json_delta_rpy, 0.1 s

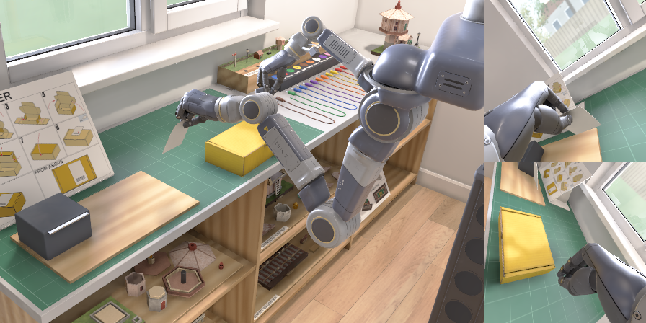R 631 -192 907, 4 5 -100, 62 78 7, 0, tips 15 42 124, 21 52 126, 4 50 125, -13 51 122, -28 53 110. L 603 215 960, 57 6 -82, -81 -16 -57, 0, tips 15 -41 124, 17 -52 126, 6 -45 65, -10 -42 58, -22 -41 53. Base. Camera -250 1116 1572, 51 -70 -50, -78 -62 6

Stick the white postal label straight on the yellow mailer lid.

{"right": {"position": {"x": 1.5, "y": 1.7, "z": -0.8}, "grip": 0.01}, "left": {"position": {"x": -0.5, "y": -22.6, "z": -1.4}, "rotation": {"roll": 0.1, "pitch": 0.0, "yaw": 0.7}}}
